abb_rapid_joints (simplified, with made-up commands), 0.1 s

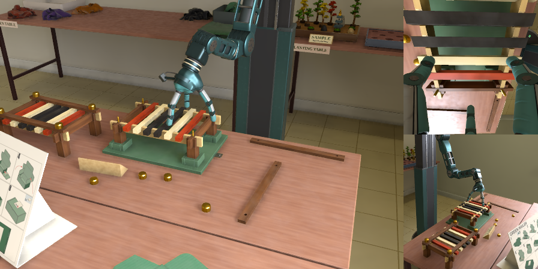R joints 10 18 94 -12 -75 -161, 528 -102 885, -2 1 -100, -87 50 2, 148, tips 0 -84 153, 72 42 153, -72 42 153. Torso joints 730. Base. Camera 1662 386 1466, -82 -32 -47, -36 93 0
MoveAbsJ [10.2,18.5,93.6,-12.4,-75.3,-161.1], v10, fine, tool0;
g_MoveTo 147.8;
Set_thumb [0.0,-83.9,152.6];
Set_index [72.3,41.7,152.7];
Set_middle [-72.3,41.7,152.8];
Set_torso [729.6];
Set_base [0.0,0.0,0.0];

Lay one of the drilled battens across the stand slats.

MoveAbsJ [9.2,18.0,94.7,-13.3,-76.2,-159.9], v50, fine, tool0;
g_MoveTo 147.7;
Set_thumb [0.0,-81.2,152.5];
Set_index [72.3,42.1,152.4];
Set_middle [-72.3,42.1,152.5];
